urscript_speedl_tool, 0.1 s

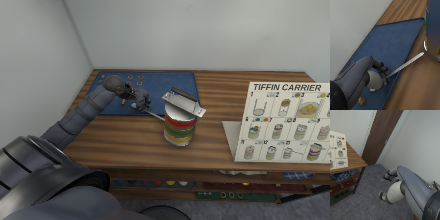R 555 219 -215, 18 94 30, 85 -30 43, 26, tips 15 26 124, 24 67 125, 6 67 125, -10 40 66, -21 39 59. L -105 522 467, 2 100 -6, -57 -4 -82, 5, tips 15 -38 124, 24 -57 125, 7 -57 125, -10 -40 58, -21 -39 53. Head 30 49. Camera 542, 0 75 66, 100 0 0

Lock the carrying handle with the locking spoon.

speedl(in_tool([0.000, 0.000, 0.000, 0.00, 0.00, 0.00]), a=5) # right
rq_move(186) # right
set_thumb([0.000, 0.000, 0.000]) # right
set_index([0.000, 0.000, 0.000]) # right
set_middle([0.000, 0.000, 0.000]) # right
set_ring([0.000, 0.000, 0.000]) # right
set_little([0.000, 0.000, 0.000]) # right
speedl(in_tool([-0.017, 0.000, -0.057, 0.00, 0.00, 0.00]), a=5) # left
rq_move(255) # left
set_thumb([0.000, 0.000, 0.000]) # left
set_index([0.000, 0.000, 0.000]) # left
set_middle([0.000, 0.000, 0.000]) # left
set_ring([0.000, 0.000, 0.000]) # left
set_little([0.000, 0.000, 0.000]) # left
set_head([0.00, 0.00])
